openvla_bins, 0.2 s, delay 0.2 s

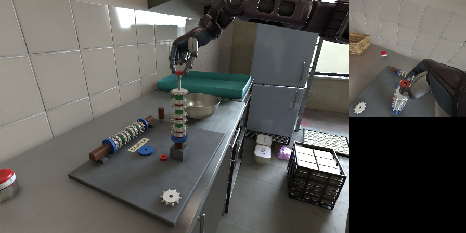R 13 -120 501, -20 98 -1, -89 -17 42, 10, tips 13 24 104, 13 55 105, 6 38 55, -9 36 48, -18 35 44. Base. Camera 372, -1 -92 -40

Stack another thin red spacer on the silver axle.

128 134 130 128 128 128 0 128 128 128 128 128 128 128 128 128 128 128 128 128 128 128 128 128 128
